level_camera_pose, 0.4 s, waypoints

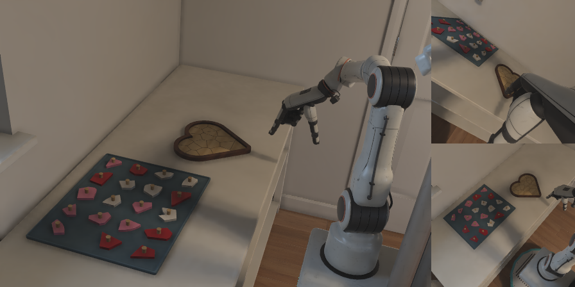R 337 848 1548, 0 100 0, -95 0 31, 97, tips 21 -16 175, 22 143 178, 9 62 105, -14 57 94, -30 56 85. Base. Camera 1775, 4 50 86, 100 -7 0
R584712637500600500405500531097t500500500i500500500m500500500r500500500l500500500 B500500500

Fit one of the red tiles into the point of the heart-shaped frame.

R572712630500600500401500516077t500516501i500488500l501499500
